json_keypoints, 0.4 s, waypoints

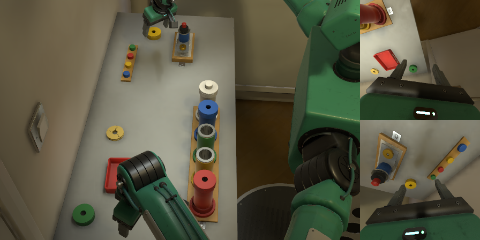R 652 -376 131, 27 -22 -94, 63 78 0, 80. L 474 398 210, 17 -4 -99, 25 97 0, 71. Camera 267 815 1085, 15 -63 -76, -97 -24 1
{"right": {"points": [619.9, -350.6, 243.6, 620.4, -415.3, 130.9, 683.1, -337.7, 130.9]}, "left": {"points": [454.5, 403.4, 328.6, 485.8, 442.1, 210.4, 463.0, 354.5, 210.4]}}

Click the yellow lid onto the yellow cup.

{"right": {"points": [666.5, -465.0, 174.6, 663.8, -529.4, 61.8, 730.8, -455.6, 62.1]}, "left": {"points": [454.7, 403.2, 328.8, 485.9, 441.9, 210.6, 463.1, 354.3, 210.5]}}
